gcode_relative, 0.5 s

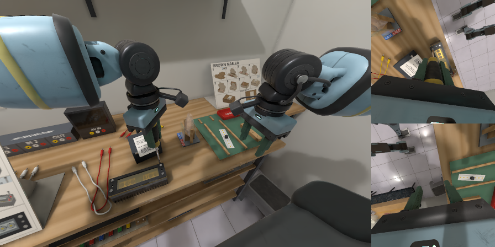R 354 -303 191, 0 0 -100, 100 -1 0, 55. L 462 -37 206, 0 -1 -100, -78 62 0, 29. Base. Head -21 39. Camera 194 -31 472, 72 -28 -63, -36 -93 0

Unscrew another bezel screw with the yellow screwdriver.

T2 G91 G1 X-13.0 Y2.0 Z8.3 A0.3 B-0.4 C-53.6 S0.0
